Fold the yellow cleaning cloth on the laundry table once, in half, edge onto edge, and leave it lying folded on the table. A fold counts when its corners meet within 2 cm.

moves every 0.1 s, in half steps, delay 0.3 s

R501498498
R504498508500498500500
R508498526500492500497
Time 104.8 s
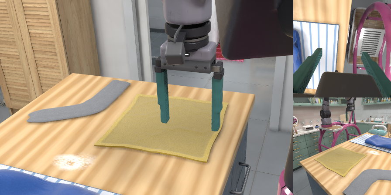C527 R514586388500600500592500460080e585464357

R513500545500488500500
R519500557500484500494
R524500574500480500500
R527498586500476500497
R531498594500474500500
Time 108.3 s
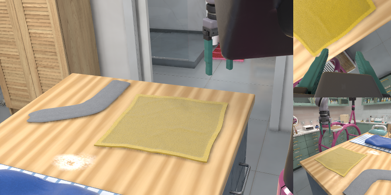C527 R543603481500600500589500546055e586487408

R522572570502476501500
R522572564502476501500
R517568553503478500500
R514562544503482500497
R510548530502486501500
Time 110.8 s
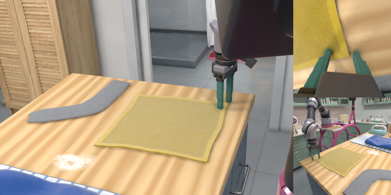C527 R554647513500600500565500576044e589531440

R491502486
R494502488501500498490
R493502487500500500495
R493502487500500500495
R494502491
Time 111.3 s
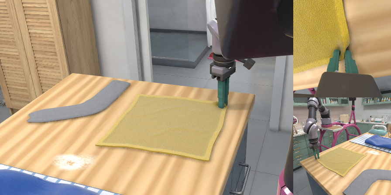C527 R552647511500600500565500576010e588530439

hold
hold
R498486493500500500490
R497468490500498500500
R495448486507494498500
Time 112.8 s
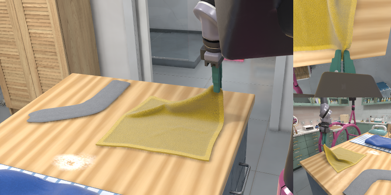C527 R543621489508597523547476585004e580497415

R472506418518482489500
R472520421519484492500
R476530426519486492500
R480538437516486492500
R482540448513486493500
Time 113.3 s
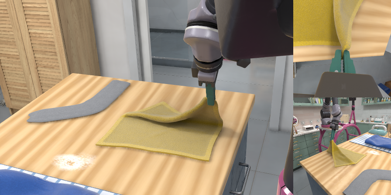C527 R535620467511591541531458585004e565487392

R488536463512490494500
R491528476511492496500
R497514488
hold
hold
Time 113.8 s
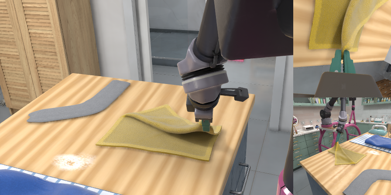C527 R530630453511584554518445582004e544495369

hold
hold
hold
hold
R503498500
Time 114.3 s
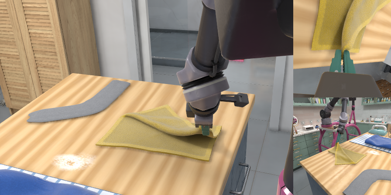C527 R530632452510583555517444581004e540499365

hold
hold
hold
R499512494501498498500
R498526489503496500500
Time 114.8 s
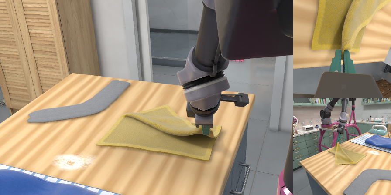C527 R530632452510583555517444581004e540499365

R501534488503496500500
R503536490504496498500
R504534495503496500500
R502524497500498500520
hold
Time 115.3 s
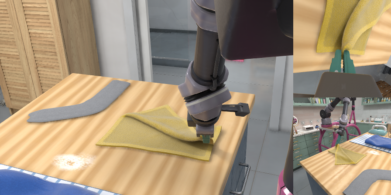C527 R530638451510582556515443581004e534504361

R501498498
hold
R501496498
hold
hold
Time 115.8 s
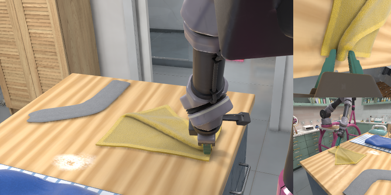C527 R531642450509582556513443581024e530511358

hold
hold
R500496490500500500510
R500492480500500500518
R502486471
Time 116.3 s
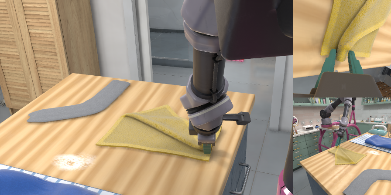C527 R531642450509582556513443581024e530511358

R500478470
R500462480499502502500
R497448498498506503500
R489442527493514510500
R478442551487522513500
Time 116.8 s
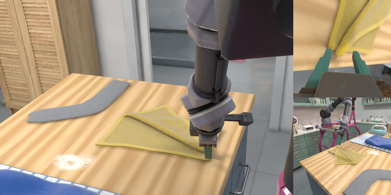C527 R530638445509582556513443581042e531508353

R473452575485526516500
R467466586484528518500
R468480591484528518500
R467490593484528518500
R466498595484528518500
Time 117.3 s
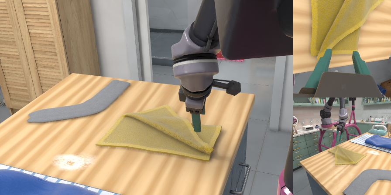C527 R525625457509588547534453582042e550491376

R466502595483528519500
R467506593483526519500
R467510593484526518503
R467514590487528517500
R467518586487526517500
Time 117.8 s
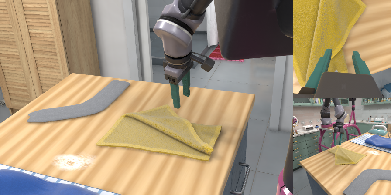C527 R516624483504595530561474575042e562500405

R470518575488524516500
R476516567489520514503
R480512550493514512500
R488510536496510509500
R492504517498506503500
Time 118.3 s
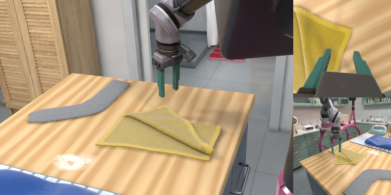C527 R508629507496599516580494559045e565524425

hold
R500496497502500501500
R501496498
hold
R500496497
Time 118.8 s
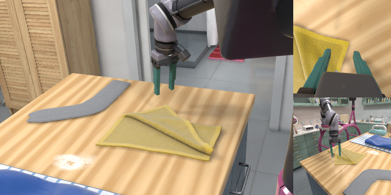C527 R505631513492599513584500554045e565539430

hold
hold
hold
hold
R500494497
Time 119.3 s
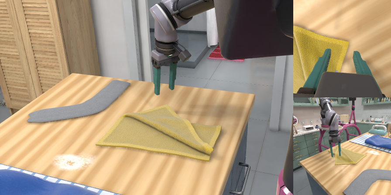C527 R505631513491599513584500554045e565538430

hold
hold
hold
R500512503500496500500
R501528506500492500500
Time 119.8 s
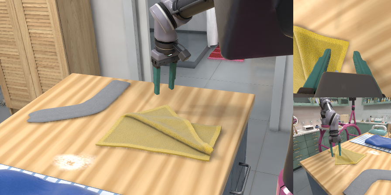C527 R505631513491599513584500554045e565538430

R500542507500488500500
R500544507500486500500
R501546506500490500500
R500538503502494501500
R500528500
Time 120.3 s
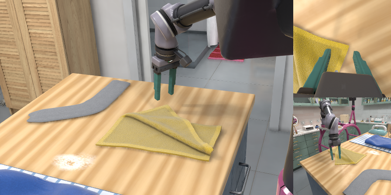C527 R505638515491599512580500560045e565544432

R500518500500498500488
R497508498
R496502495500500500477
R494500491
R493500490500500500468
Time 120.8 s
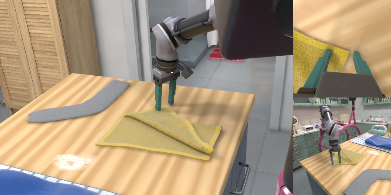C527 R505647516490599512577500563045e565553433

R491500488
R491500488501500498495
R490500487500500500495
R491500488
hold
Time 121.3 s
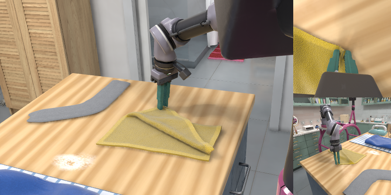C527 R503647514490599512577500563005e564553432

R496500495
R500500497500500500490
hold
hold
R504486485504500498500
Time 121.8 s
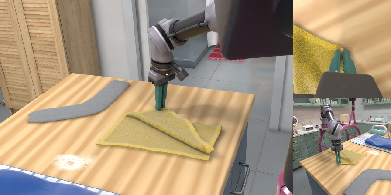C527 R501647513490599512577500563005e563553432

R505472471506498495500
R497456458509492492500
R490450450514488488500
R476444439518488486500
R467448435521486483500
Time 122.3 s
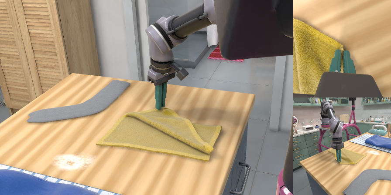C527 R501643509492599515577497564005e562545430

R455454433521486483500
R447462434521486483500
R440474437521486483500
R434486437522486481500
R432500441522486481500
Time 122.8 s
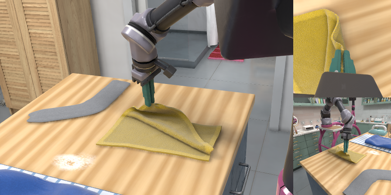C527 R492631493502595531566475571004e552525414

R430510444519486485500
R429524451516490489500
R432534461510494493500
R438540476
R448540488
